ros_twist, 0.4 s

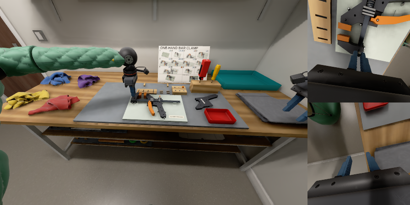R 453 -521 154, 0 0 -100, 100 0 0, 43. L 655 154 87, 0 0 -100, -100 0 0, 11. Base. Head 3 38. Camera 144 2 434, 78 4 -63, 5 -100 0

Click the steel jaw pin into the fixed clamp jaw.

right_twist: {linear: {x: 0.000, y: 0.000, z: 0.000}, angular: {x: 0.00, y: 0.00, z: 0.00}}
right_gripper: {position: 0.043}
left_twist: {linear: {x: 0.000, y: 0.000, z: -0.015}, angular: {x: 0.00, y: 0.00, z: 0.00}}
left_gripper: {position: 0.000}
cmd_vel: {linear: {x: 0.000, y: 0.000}, angular: {z: 0.000}}
head: {pan: 0.00, tilt: 0.00}
